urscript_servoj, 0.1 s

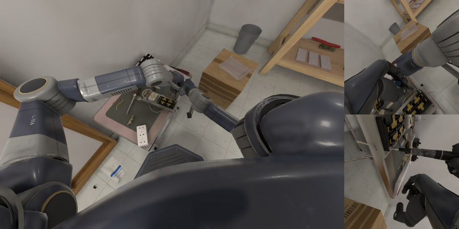R joints 93 35 -118 112 -18 -49 -9, 490 -269 522, 52 -62 -59, 77 64 0, 13, tips 18 27 106, 18 67 108, 7 44 74, -10 40 66, -21 39 59. L joints 5 80 -91 91 56 -56 36, 437 -153 607, 6 -1 -100, -55 84 -4, 4, tips 12 -37 124, 24 -53 125, 6 -59 125, -10 -43 56, -22 -42 51. Torso joints 243. Camera 91 -20 1083, 42 -14 -90, -31 -95 0
servoj([1.6180, 0.6156, -2.0662, 1.9566, -0.3103, -0.8567, -0.1517]) # right
rq_move(220) # right
set_thumb([0.018, 0.027, 0.106]) # right
set_index([0.018, 0.067, 0.108]) # right
set_middle([0.007, 0.044, 0.074]) # right
set_ring([-0.010, 0.040, 0.066]) # right
set_little([-0.021, 0.039, 0.059]) # right
servoj([0.0812, 1.4009, -1.5914, 1.5819, 0.9779, -0.9844, 0.6301]) # left
rq_move(244) # left
set_thumb([0.012, -0.037, 0.124]) # left
set_index([0.024, -0.053, 0.125]) # left
set_middle([0.006, -0.059, 0.125]) # left
set_ring([-0.010, -0.043, 0.056]) # left
set_little([-0.022, -0.042, 0.051]) # left
set_torso([0.243])

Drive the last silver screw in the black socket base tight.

set_ring([-0.010, 0.041, 0.066]) # right
servoj([-0.0358, 1.3834, -1.5757, 1.5870, 0.7569, -1.2560, 1.1014]) # left
rq_move(255) # left
set_thumb([0.014, -0.051, 0.119]) # left
set_index([0.023, -0.050, 0.123]) # left
set_middle([0.006, -0.050, 0.121]) # left
set_ring([-0.011, -0.043, 0.056]) # left
set_little([-0.021, -0.041, 0.051]) # left
